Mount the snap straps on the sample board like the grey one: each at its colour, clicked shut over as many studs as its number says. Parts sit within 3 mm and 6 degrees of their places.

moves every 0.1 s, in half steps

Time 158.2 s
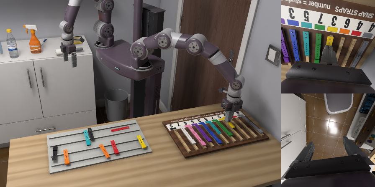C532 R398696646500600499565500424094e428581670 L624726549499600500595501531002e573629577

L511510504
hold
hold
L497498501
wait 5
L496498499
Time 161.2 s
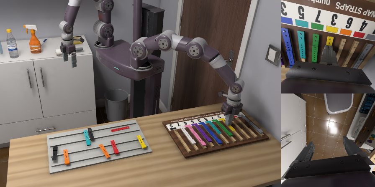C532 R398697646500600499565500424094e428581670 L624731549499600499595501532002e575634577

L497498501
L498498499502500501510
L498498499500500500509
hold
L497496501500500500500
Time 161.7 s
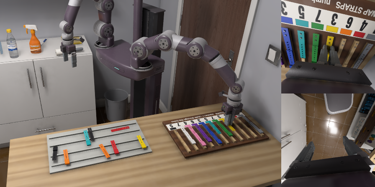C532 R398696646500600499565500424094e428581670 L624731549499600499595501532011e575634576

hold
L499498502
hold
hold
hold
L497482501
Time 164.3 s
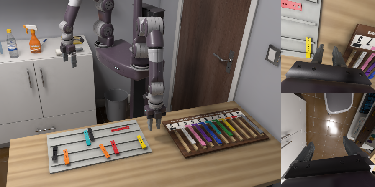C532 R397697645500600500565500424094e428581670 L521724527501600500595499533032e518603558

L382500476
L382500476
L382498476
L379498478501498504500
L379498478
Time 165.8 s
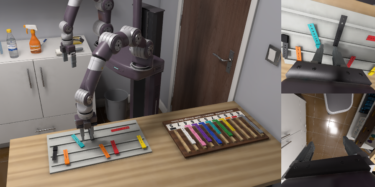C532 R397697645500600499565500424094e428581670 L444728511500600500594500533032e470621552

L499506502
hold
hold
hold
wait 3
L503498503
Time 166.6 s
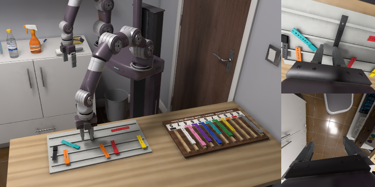C532 R397697645500600499565500424094e428581670 L444729511500600500594500533032e470622552

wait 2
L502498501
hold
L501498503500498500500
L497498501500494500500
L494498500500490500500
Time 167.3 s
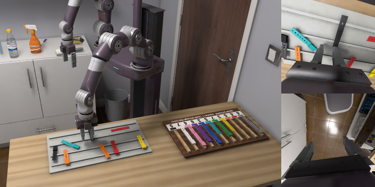C532 R397697645500600499565500424094e428581670 L444729511500600500594500535032e470622552

L487498496501482498500
L481498494501474498500
L477498493500468500500
L477498493500466500500
L477498493500466500500
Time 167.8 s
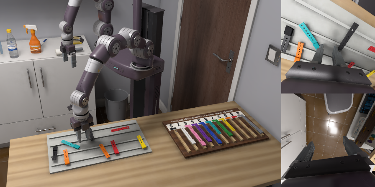C532 R397697645500600499565500424094e428581670 L439729509501600501583499556032e467625552

L477498493500466500500
L477498493500466500500
L477498493500466500500
L477498493502466501500
L477498493503466499500
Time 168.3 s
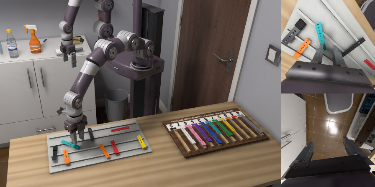C532 R397697645500600499565500424094e428581670 L433729507501600502561498579032e464630551

L478496491500468500500
L479498493500470500500
L483498494500474500500
L488498498500482500496
L492498498500490500500
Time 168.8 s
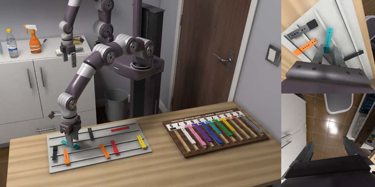C532 R397697645500600499565500424094e428581670 L428729504501600503540497592028e462635550

L497498501500496500500
L499498502
hold
hold
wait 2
L511508497
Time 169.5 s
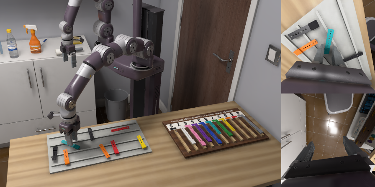C532 R397697645500600499565500424094e428581670 L427729504501600503538497592028e462636550

L519518494
L516524495
L511524497
L506518500
L502508501
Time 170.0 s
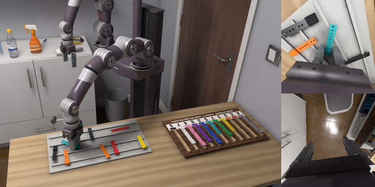C532 R397697645500600499565500424094e428581670 L430735503501600503538496592028e463640549

hold
hold
L501498503500500500472
hold
hold
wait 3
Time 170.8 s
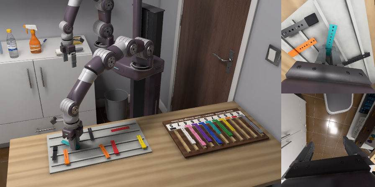C532 R397697645500600499565500424094e428581670 L430735503502600503538496592019e463640548

L501480503
L504462501
L516450503500502500500
L538448506500504500500
L571458508498508499500
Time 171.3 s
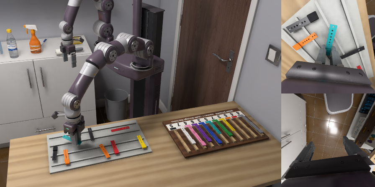C532 R397697645500600500565500424094e428581670 L434727503501600503539497592019e466631549

L601476514499512497500
L615490514499516496500
L620496514499516496500
L620498514499516496500
L620500514499516497500
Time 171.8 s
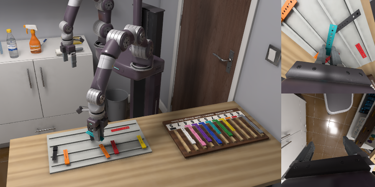C532 R397697645500600500565500424094e428581670 L462724506503600501551498586019e480616550

L620500514499516497500
L620498514499516496500
L620498514497516495500
L620500514497516497500
L620500514497518497500
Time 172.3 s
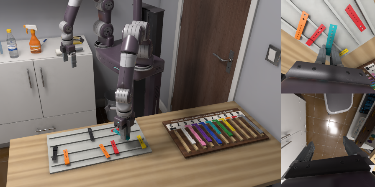C532 R397697645500600500565500424094e428581670 L492724509504600499563499578019e497610551

L619498516499516496500
L620498514499516496500
L622500514499516497500
L622498514497516497500
L622498514497516497500
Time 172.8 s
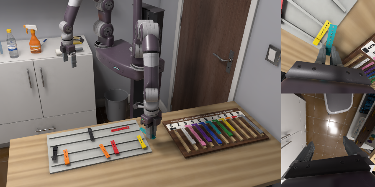C532 R397697645500600499565500424094e428581670 L523724513504600496573499568019e516608552

L619498516497516495500
L619498516497516495500
L620498514497516497500
L620498514499516497500
L620500514499516497500
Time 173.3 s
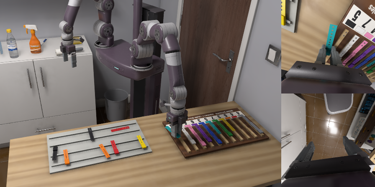C532 R398697645500600499565500424094e428581670 L553724516505600494583500556019e534609556

L620498514497516497500
L620498514497516497500
L619498516499516497500
L619498516499516497500
L619498516497516497500
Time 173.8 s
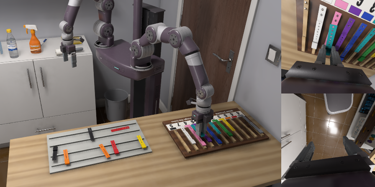C532 R398697645500600499565500424094e428581670 L584724519504600491590501544019e551616561

L617498515497516497500
L611500513497516497500
L593504511499512497500
L569508508499508497500
L539510504499506497500
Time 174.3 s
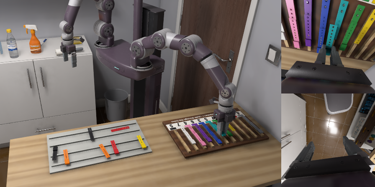C532 R398696646500600499565500424094e428581670 L609725522503599489594501533019e564627565

L516510503
hold
L500500500
hold
hold
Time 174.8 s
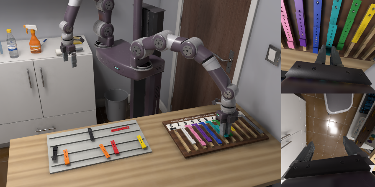C532 R398697645500600499565500424094e428581670 L612727522504599488595500531019e566629565

hold
hold
L497498501
L496498501
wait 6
L497506501
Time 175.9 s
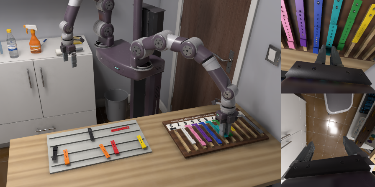C532 R398697646500600499565500424094e428581670 L611727522504599488595500532019e566629565

L497516501499500502500
L499518502
L499516502
L500508500
L497504501500500500510
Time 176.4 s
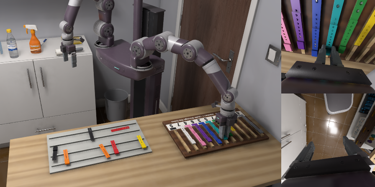C532 R398697646500600499565500424094e428581670 L611731522503599488595501532019e566633564

L497500501500500500509
hold
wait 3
L499486502
L499476504
L493476517506500502500
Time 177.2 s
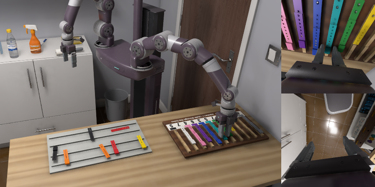C532 R398697645500600499565500424094e428581670 L611729522503599489595501532028e566631565

L488486532510500503481
L484494543513500504500
L485500546513500504500
L486504536511500504500
L491506522508500502500
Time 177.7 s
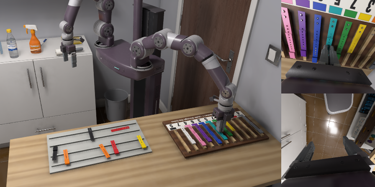C532 R398697646500600499565500424094e428581670 L608728532499600499595501532008e566627566

L494508513
L496508505
L497512501
L497516501
L497520501
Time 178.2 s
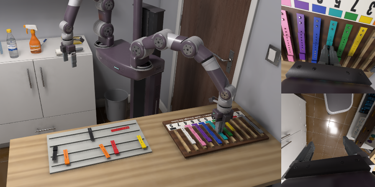C532 R397697646500600499565500424094e428581670 L608731533499600500595501532008e566629566

L497530503
L497532503
L495534503
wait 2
L497516503
L495500503
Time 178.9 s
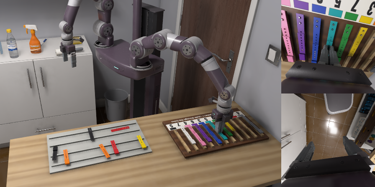C532 R397697646500600499565500424094e428581670 L607731533500600500595501532008e566630566

L482478503
L464458501500500500503
L434456497
L402472498
L388488495
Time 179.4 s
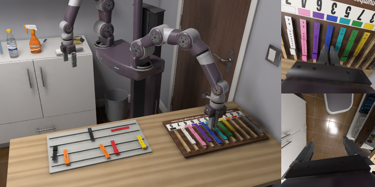C532 R398697646500600499565500424094e428581670 L595724533500600500595500532011e559617566

L386496495
L386498495
L384498494
L384498496
L384500496
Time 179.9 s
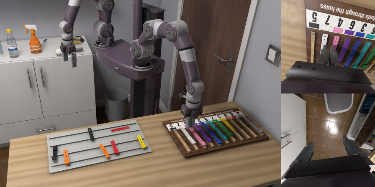C532 R398697645500600500565500424094e428581670 L565724531500600500595500532011e543608563

L384500494
L384500494
L384500496
L384498496
L384498496
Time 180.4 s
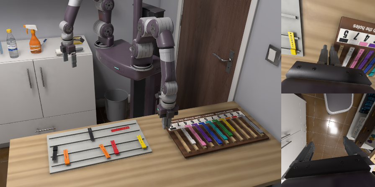C532 R398697645500600500565500424094e428581670 L536724530500600500595499532011e526604559

L384498494
L384500496
L384498496
L384498496
L384498496
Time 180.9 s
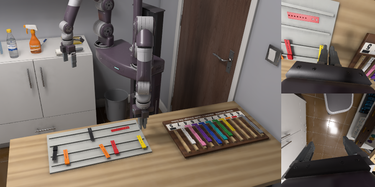C532 R397697645500600500565500424094e428581670 L506724529501600500595499532011e507603557

L384498496
L384498496
L384500496
L384500496
L384498496499500504500
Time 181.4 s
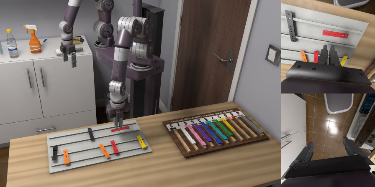C532 R397697645500600500565500424094e428581670 L477724527501600500595499532011e488605558

L385498496
L385498496
L392500496
L413508497
L440516497
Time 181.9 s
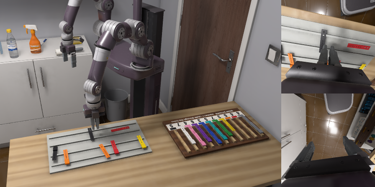C532 R397697645500600499565500424094e428581670 L450725526501600500595499532011e472611560

L469516498
L487512500
hold
hold
L502498501
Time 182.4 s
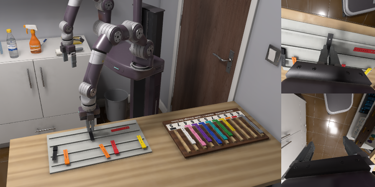C532 R397697645500600499565500424094e428581670 L446728526500600500595500532011e470614559

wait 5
L504500501
hold
hold
hold
L499508508
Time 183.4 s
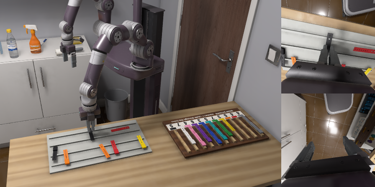C532 R397697645500600499565500424094e428581670 L446728526500600500595500532011e470614559

L496518511
L497524510
L498520506
L501514504
L501506503
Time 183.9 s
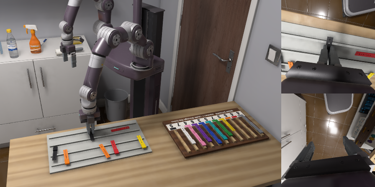C532 R397697645500600499565500424094e428581670 L445733528500600500595500532011e468617558

hold
L502500501500500500489
hold
hold
hold
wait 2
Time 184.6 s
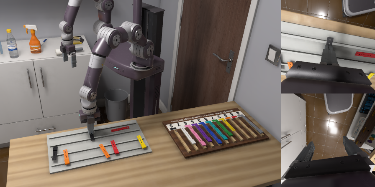C532 R397697646500600499565500424094e428581670 L445733527500600500595500532002e468617558

L499484502
L504468501
L525454502
L552454502
L584468500
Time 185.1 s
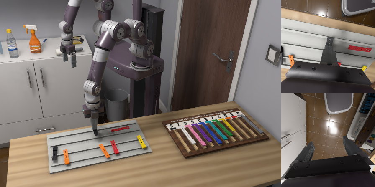C532 R397697646500600499565500424094e428581670 L452725527499600500595501532002e473610560

L606484499
L616494500
L618498500
L620502501
L620502501
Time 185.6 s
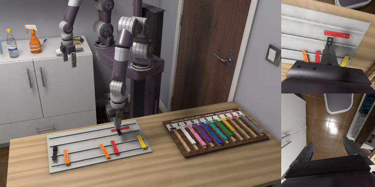C532 R397697645500600499565500424094e428581670 L482724527499600500595501532002e490605558

L620500501
L620500501
L620500501
L620500501
L621500502
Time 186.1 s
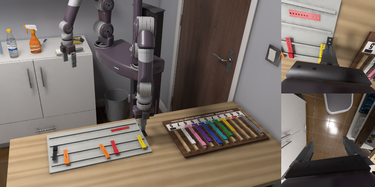C532 R397697645500600499565500424094e428581670 L512724527498600500595502532002e509604557

L620500501
L619500503
L620500501
L618500500
L613502501
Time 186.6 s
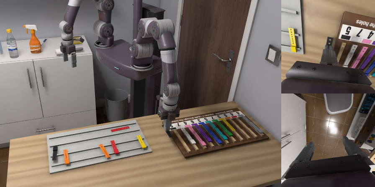C532 R398697645500600499565500424094e428581670 L543724527498600500595502532002e529606558

L594506503
L569510501
L538512500499500496500
L515512501
L502506501501500498500
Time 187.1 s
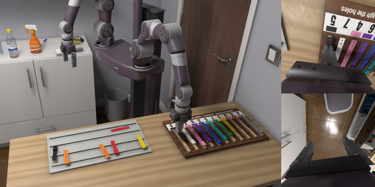C532 R398697645500600499565500424094e428581670 L555727527500600500595500532002e538610558

hold
hold
hold
hold
hold
hold
L497498503
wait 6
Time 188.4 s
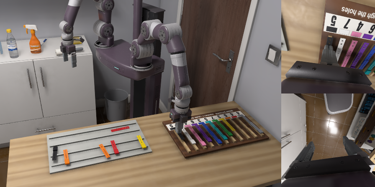C532 R398697645500600500565500424094e428581670 L555728527500600500595500532002e538610558

L499506502
L501516503
L501522503
L499522502
L497520503
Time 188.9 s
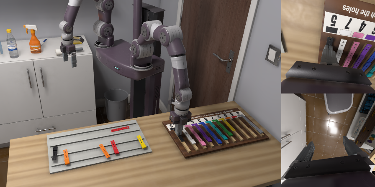C532 R397697646500600499565500424094e428581670 L555731527500600500595500532002e538613557

L497524503
L499524504
L499526504
hold
hold
L499518504
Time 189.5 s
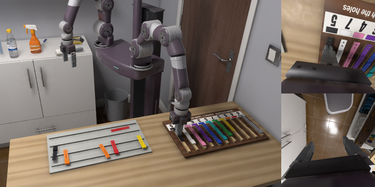C532 R397697646500600499565499424094e428581670 L555731527500600499595500532002e539613557

L499512504
L499506502
L499500502
L499498502
L499498502500500500510
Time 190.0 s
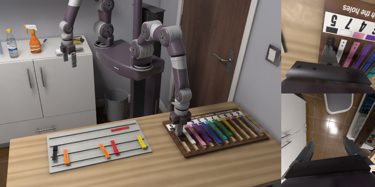C532 R398697645500600500565500424094e428581670 L555731527500600500595500532002e538613557

L499498502500500500509
hold
hold
hold
hold
L499482502
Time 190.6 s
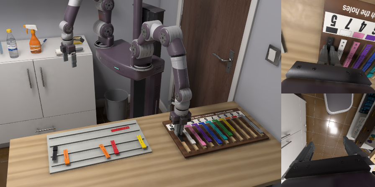C532 R398697645500600499565500424094e428581670 L555731527500600500595500532011e538613557

L496466501500500500519
L477462494498498499500
L452468486
L422478475497496501500
L399490467497494501500
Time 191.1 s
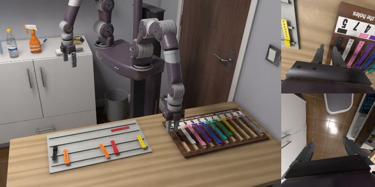C532 R398697646500600499565500424094e428581670 L543723523500600499594500534030e531607558

L390498464498494499500
L387500465498494499500
L387500465496494501500
L387498465496492501500
L387498465496492501500
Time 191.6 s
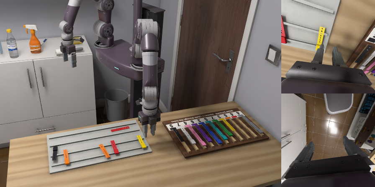C532 R397697645500600500565500424094e428581670 L514723513502600496592499540030e513607553

L387498465497494501500
L389498466497494501500
L389498466497494501500
L390500464496494501500
L389500466496494501500
